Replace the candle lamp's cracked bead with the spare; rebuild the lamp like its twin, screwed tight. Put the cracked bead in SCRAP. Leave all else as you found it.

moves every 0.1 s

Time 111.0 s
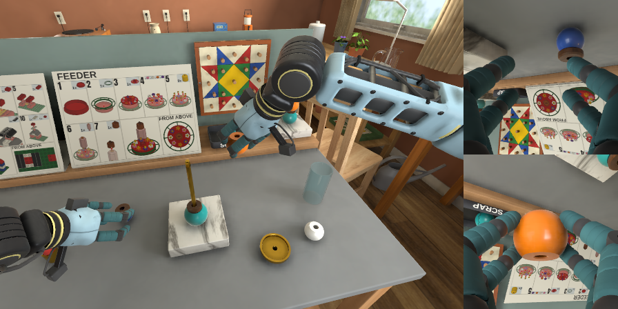C538 R501570345464584541425500434033t519475630i519524630m481524631r481475630e590543296 L430607322521571568404500529046t518531631i519469631m481469631r481531631e371555226 E489538

R454465467500495500500e466476510 L470508502500493500500
R450480463500495500500e464479510 L484504501
R450492463500494501500e464484509
R458500468500495501500
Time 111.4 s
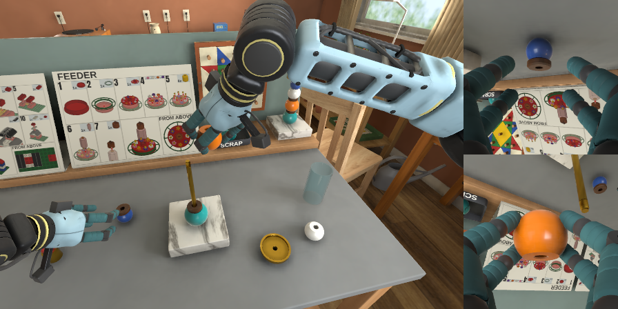C538 R488562336463584539428500431033t519475630i519524630m481524631r481475630e579536300 L423610322517571569403501524046t518531631i519469631m481469631r481531631e371556222 E489538

R469503476500496501500
R481502485
hold
hold
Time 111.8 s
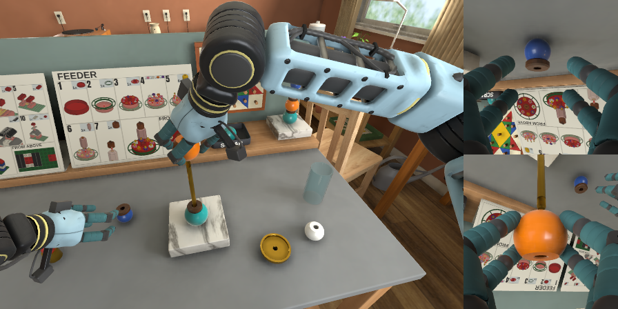C538 R477562328461584537431500428033t519475630i519524630m481524631r481475630e573535301 L422610322517571569403501523046t518531631i519469631m481469631r481531631e371556222 E489538

hold
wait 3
R502499499 L502499499
hold
hold
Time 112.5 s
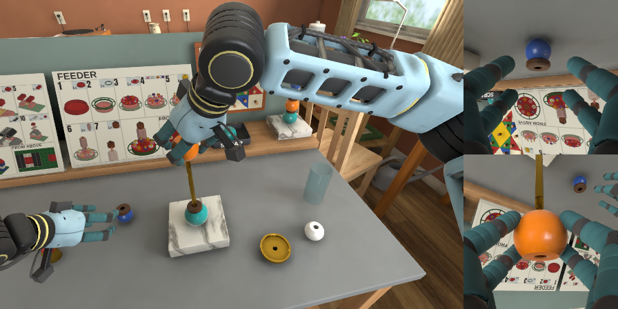C538 R477562328460584537431500428033t519475630i519524630m481524631r481475630e573535301 L422610322517571569403500523046t518531631i519469631m481469631r481531631e371556222 E489538

R502500499
L501499500
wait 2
L501499499
R501501499 L502500502
R501506499 L504502509e501493513
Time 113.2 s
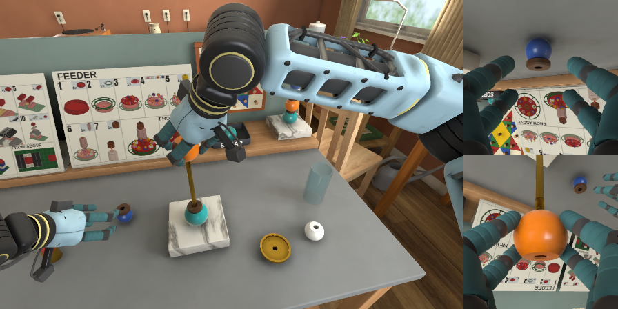C538 R477563328460584537431500428033t519475630i519524630m481524631r481475630e573535301 L423610323517571569403500523046t518531631i519469631m481469631r481531631e371556223 E489538

R501510500 L506506518e504490526
R501513500 L509509528
R501511500 L511511535
R502507499 L511512536
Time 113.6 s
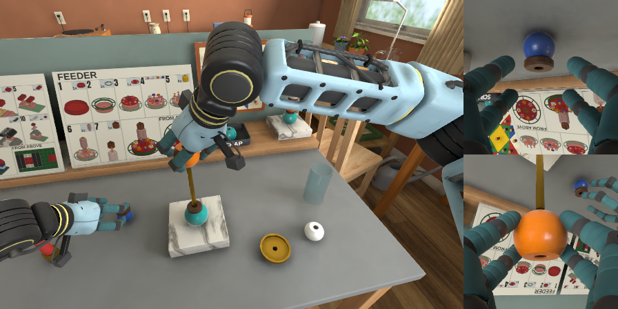C538 R477567328461584537431500428033t519475630i519524630m481524631r481475630e573536302 L425613332517571569403501523046t518531631i519469631m481469631r481531631e373554232 E489538

L510511532
L507508522
L505504513t500491500i500509500m500509500r500491500
L502501506501498501500t500488500i500512500m500512500r500488500
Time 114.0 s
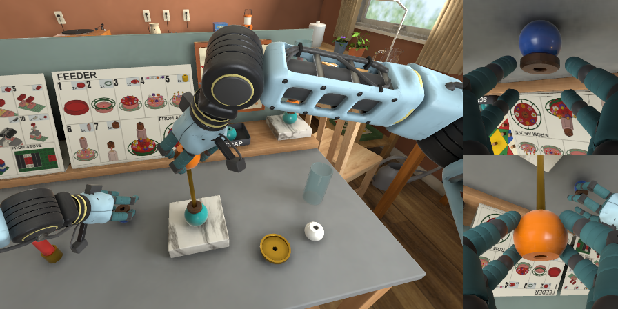C538 R477568328461584537431500428033t519475630i519524630m481524631r481475630e574537302 L427616339517571569403500523038t518527631i519473631m481472631r481527631e375553241 E489538

L502500502501497501500t500498500i500503500m500503500r500497500
Lt500493498i500512497m500512497r500488497
Lt500486495i500522492m500520492r500480492
Lt500480493i500529488m500527488r500473488
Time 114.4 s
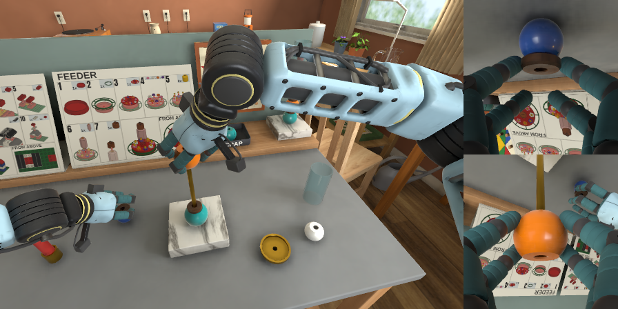C538 R477568328460584537431500428033t519475630i519524630m481524631r481475630e574537302 L427616340515570569402500521030t518523630i519477631m481489627r481511627e376553243 E489538

Lm500520491r500480491
Lt500480493i500530487m500512495r500488495
hold
R501502499501500500500 L500498499
R501510499 L500496499
R501520499 L501492499
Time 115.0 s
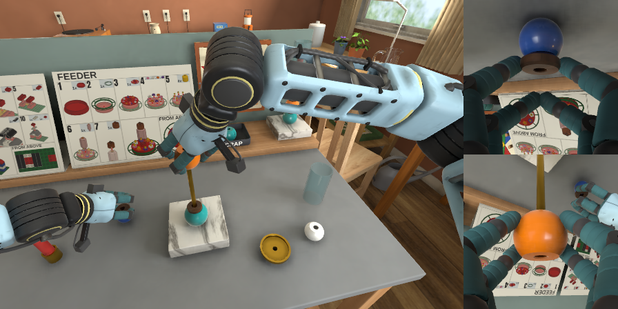C538 R477568328461584538431500428033t519475630i519524630m481524631r481475630e574537302 L427616339515570569402500521029t518522630i519477631m481494626r481505626e376553243 E489538

R501531499 L501486499499500500500
R501539499 L502480499e500490498
R501544499 L504474499e501488499
R501546498 L506469498500501500500e501488498
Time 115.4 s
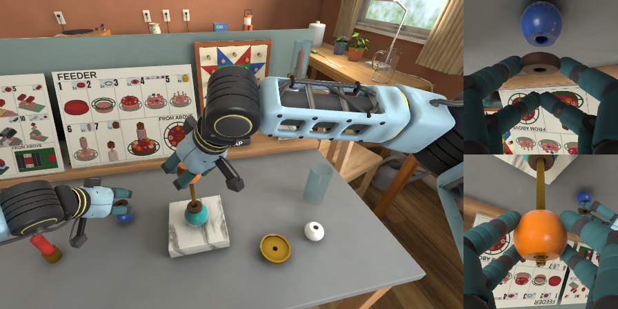C538 R477578328461584538431500428033t519475630i519524630m481524631r481475630e575542303 L427612339515571569402500521029t518522630i519477631m481494626r481505626e376551242 E489538

R501547498 L509467498500502500500e501487498
R501545499 L511465497500503500500e502487499
R501541499 L514465497500503500500e503487501
R501533498 L516464497500503500500e503487501
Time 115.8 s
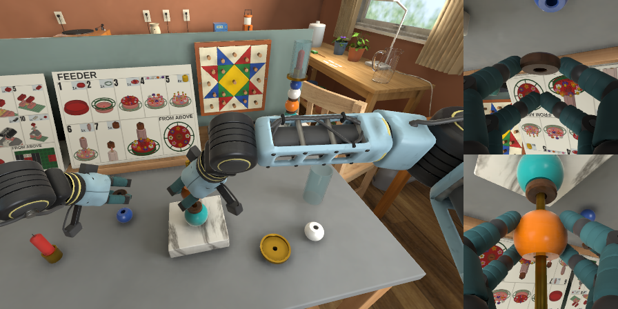C538 R477593328461584538431500428033t519475630i519524630m481524631r481475630e575548304 L430601339516571569403500523029t518522630i519477631m481494626r481505626e376547241 E489538

R502522498 L518464497500504500500e504487503
R501512499500499500500t500510498i500483495m500483495r500516495 L519464496500504500500e504487503
R501505499500498500500t500502499i500497499m500497499r500503499 L520464496500504500500e505486504
R502501498500497500500t500498500i500502500m500502500r500498500 L520464496500504500500e505486504
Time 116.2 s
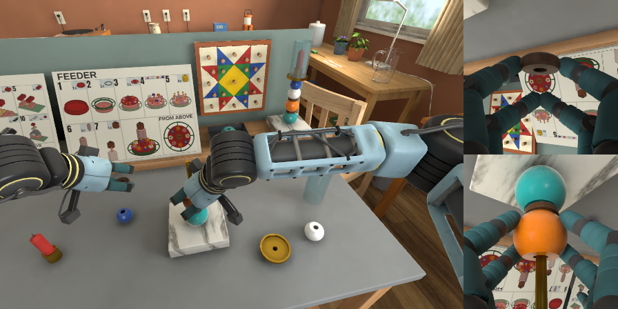C538 R477600328460584538432500427034t519475630i519525630m481525631r481474630e576550304 L436589338519571568404500527029t518522630i519477631m481494626r481505626e377543242 E489538

R504498496t500496500i500504500m500504500r500497500 L520464496501504500500e506487505
R510494491500499500500t500493500i500508500m500508500r500493500 L521464496500505500500e507486506
R520487481500501500500t500492500i500508500m500509500r500492500 L521464496500505500500e507486506
R530482475t500495501m500508500r500492500 L523465495500505500500e508486507
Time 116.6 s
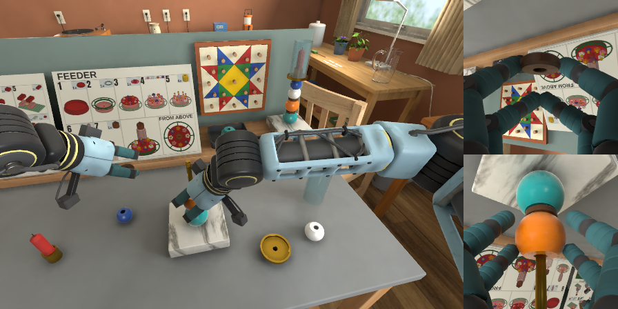C538 R479598326460584537433500426047t519468630i519531631m481532631r481468631e579550303 L442578337522571567405500531029t518522630i519477631m481494626r481505626e379538243 E489538

R537483474498502498500m500503500r500496500 L525466495500505500500e509485508
R545489480496502496500t500501500i500498500m500497500r500503500 L527469495500506500500e510485509
R555500489492501492500t500508499i500488499m500487499r500513499 L529472495500506500500
R563509497490500489500t500502500i500498500m500498500r500502500 L532476495500507500500
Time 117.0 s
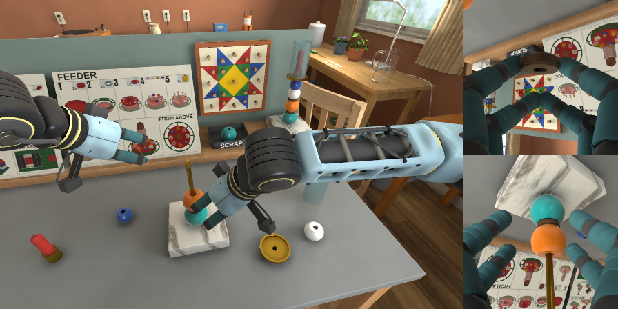C538 R490595320462585536431500427050t519467631i519533631m481534631r481466631e589548298 L449569336525571566407500536029t518522630i519477631m481494626r481505626e382534246 E489538

R569516502488500486500t500509499i500487498m500487498r500512498 L535480494501507500500
R572519505486500485500t500498501i500503501m500503501r500497501e537507472 L537485493501508499500
R573520506486500485500e532506472 L538491493500508499500
R573520506486500485500m500506501 L538496492500509499500
